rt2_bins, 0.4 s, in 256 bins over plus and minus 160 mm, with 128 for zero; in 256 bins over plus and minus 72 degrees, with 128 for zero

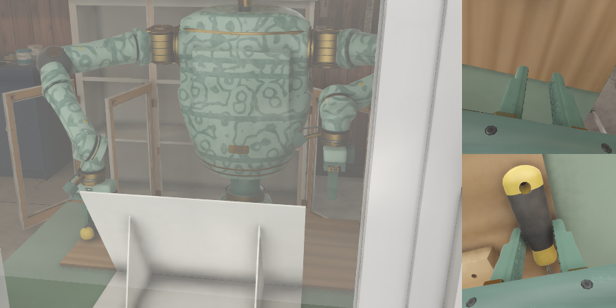R 416 -333 27, 0 -1 -100, -2 -100 1, 31. L 420 261 161, 0 0 -100, -100 -2 0, 25. Base. Camera 1629 220 681, -93 -15 -34, -16 99 0

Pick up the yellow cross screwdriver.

0 132 140 187 131 124 134 255 144 84 155 119 140 179 173 128 128 128
